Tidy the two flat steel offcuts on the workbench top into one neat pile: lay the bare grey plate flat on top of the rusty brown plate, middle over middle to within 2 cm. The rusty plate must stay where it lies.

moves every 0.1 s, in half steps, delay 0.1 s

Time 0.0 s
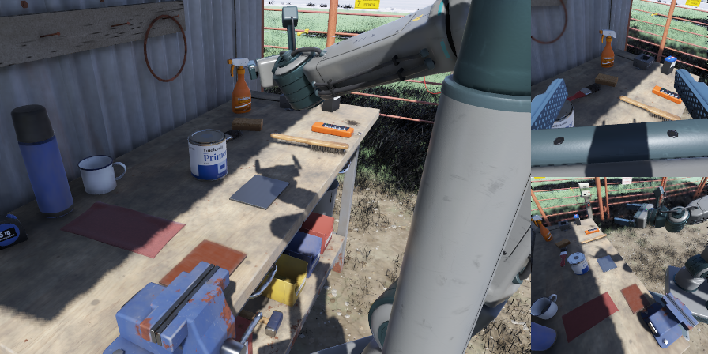C528 R510541453491507599597480511110e570510330

hold
R499502502
R501510506496498502500
R501524513489496505500
R501542523483496507500
R499558529475494511500
R503574534470494515500e473494520
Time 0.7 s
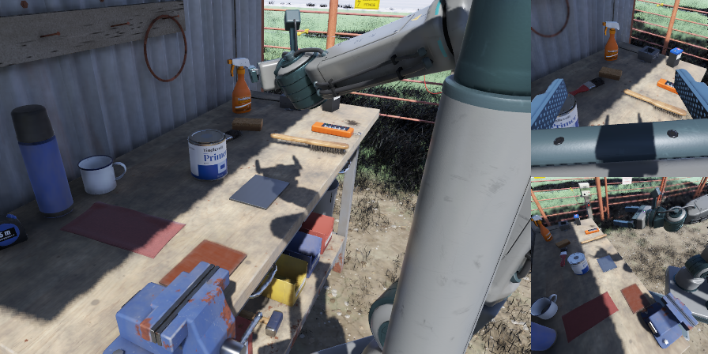C528 R510547456488515598598485514110e567509333

R508586533463492521500e468494524
R511598533458492524500e468494531
R513604526452494530500e469496540
R518606520450496533500e469496544
R521602512449498537500
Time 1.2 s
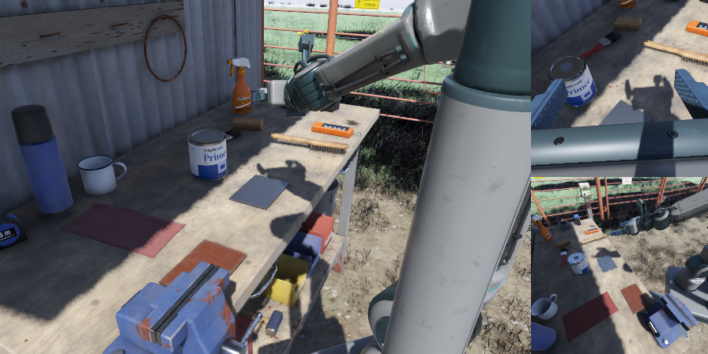C528 R513570464476545586597512520110e560508341

R525598506447500541500
R526590499446500542500
R529578491447502543500
R528564485450504543500
R528550481454506541500
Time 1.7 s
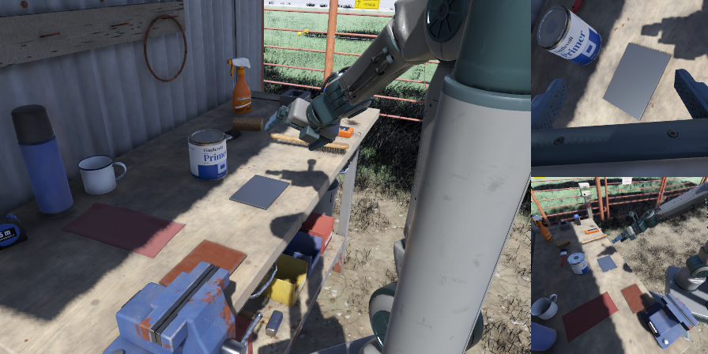C528 R519592464456566560585552505110e554508355

R527538480458506539500
R526526481462506537500
R524516483467504533500
R520510485473504528500
R516506487479504522500
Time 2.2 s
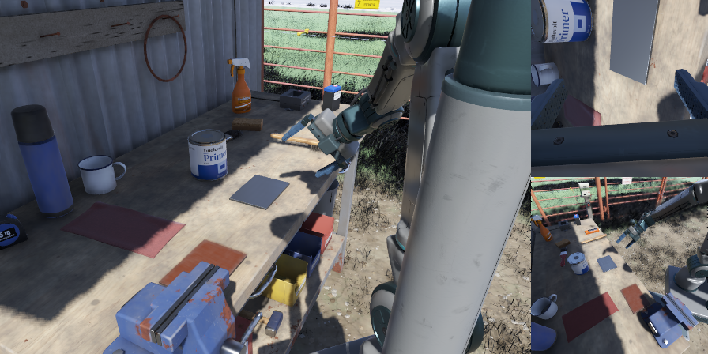C528 R525600460437567540564574479110e552510365

R511504491487502515500
R508502496491500509500
hold
hold
hold
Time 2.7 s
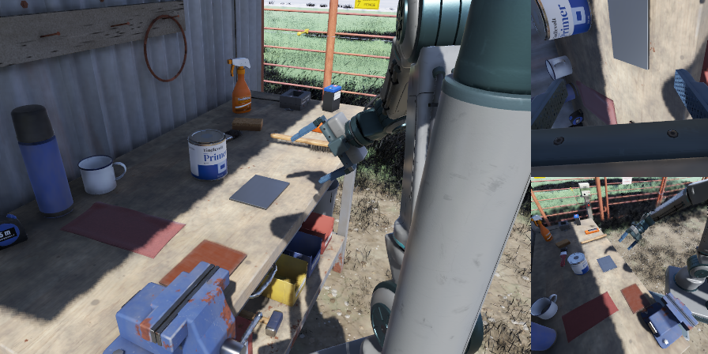C528 R528600458431564535557577471110e552511368

R493504510500500500460
R485508521500500500460
R473516542500500500460
R463522559
R456528572
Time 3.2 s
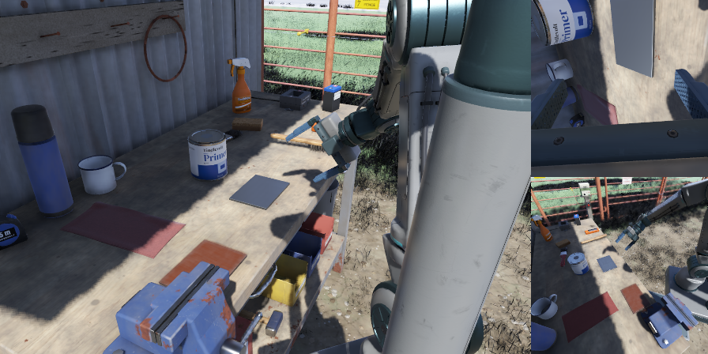C528 R523603465431564535557577471086e549513376

R453528577500502500460
R454526572502500501460
R457524568502500501480
R467518553
R480512535
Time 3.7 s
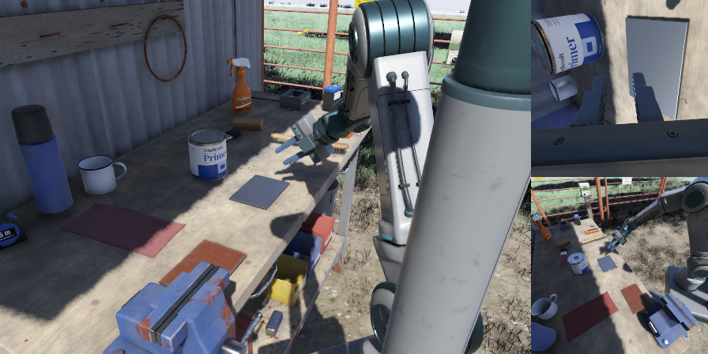C528 R513609482431563535556577471026e544520389

R491504516
hold
hold
hold
hold
R489508509500498497500
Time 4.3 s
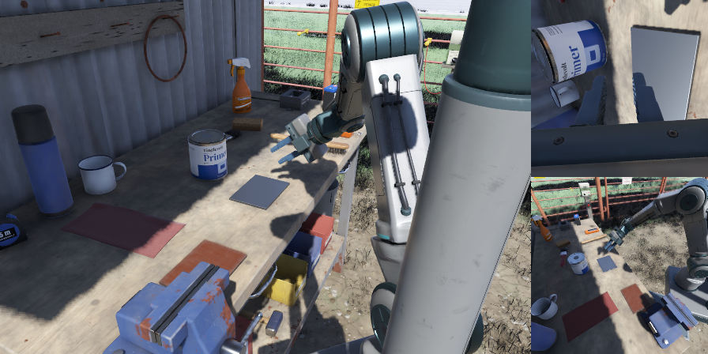C528 R511610485431563535556578471026e542522393

R472518522498494496500
R449532540497488493500
R433542553496486492500
R424546559497484490500
R424548559497484490500
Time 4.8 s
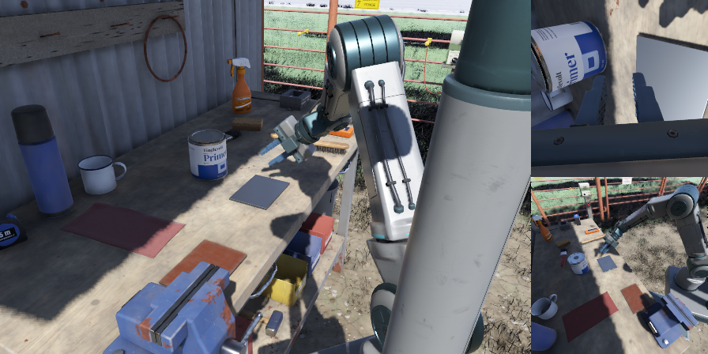C528 R500617493432567528562574474026e535532404

R436548548497486493500
R455546536498490496500
R479538519
R499530504
R523518492
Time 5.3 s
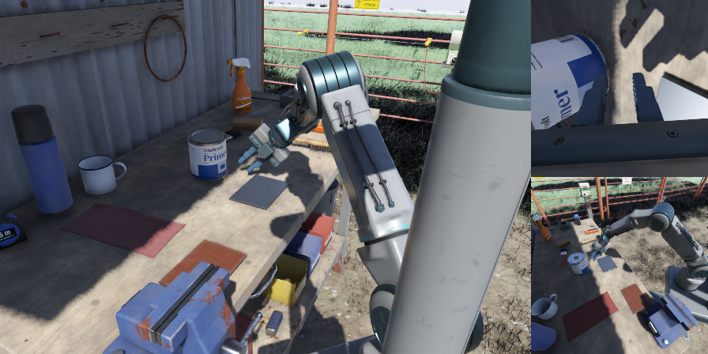C528 R488627502432571520567571479026e530543413

R540508484
R554502482
R559502478
R561502477
R560502474
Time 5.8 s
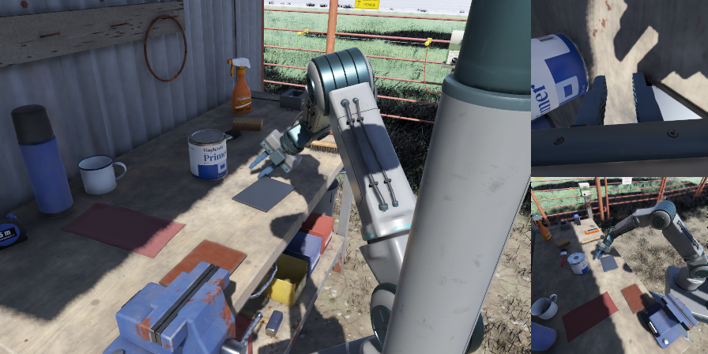C528 R498630499432570521567571479026e534541413

R558500467
R557500464
R553500459
R552502458
R546502452
